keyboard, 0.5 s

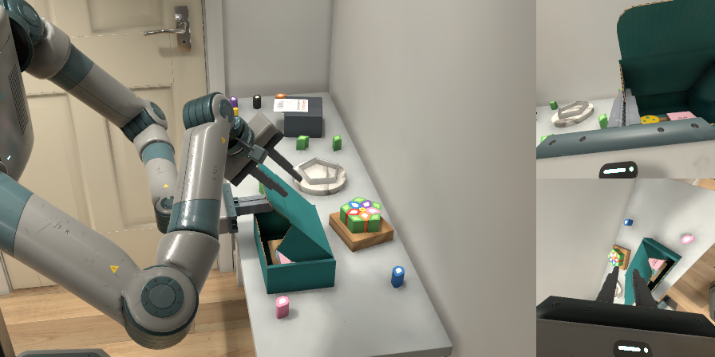R 37 740 1070, 54 77 35, -69 64 -34, 30. L 37 892 1218, 99 -3 17, 17 -1 -99, 2. Base. Camera 1777, 0 56 83, 100 0 0

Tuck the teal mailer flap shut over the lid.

R> a17 f10 w73 i12 e3 j12 L> x2
